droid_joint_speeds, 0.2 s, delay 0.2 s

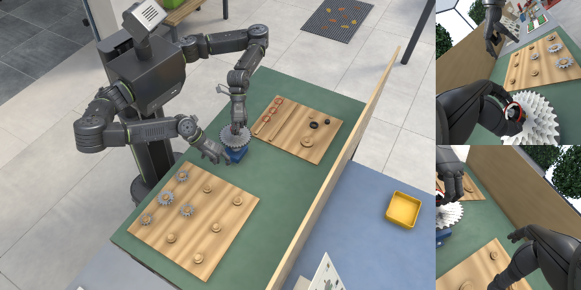R joints 125 42 -120 117 -100 49 -125, 505 -93 211, 0 0 -100, 90 44 0, 81, tips 13 -9 104, 20 87 105, 5 87 105, -8 34 55, -18 33 50. L joints 95 56 -90 128 77 -58 32, 440 95 176, -2 -3 -100, -70 72 0, 38, tips 13 -13 105, 20 -63 106, 5 -63 106, -8 -34 55, -18 -33 49. Torso joints 717. Base. Camera 1067 -626 1259, -45 44 -78, 74 67 -4

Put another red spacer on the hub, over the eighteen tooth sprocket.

[0.00, 0.00, 0.00, 0.00, 0.00, 0.00, 0.00, 0.00, 0.000, 0.000, 0.000, 0.000, 0.000, 0.000, 0.000, 0.000, 0.000, 0.000, 0.000, 0.000, 0.000, 0.000, 0.000, -0.19, 0.28, 0.02, 0.26, -0.47, 0.39, 0.14, 0.57, 0.000, 0.000, 0.000, 0.000, 0.000, 0.000, 0.000, 0.000, 0.000, 0.000, 0.000, 0.000, 0.000, 0.000, 0.000, 0.000, 0.000, 0.000, 0.00]
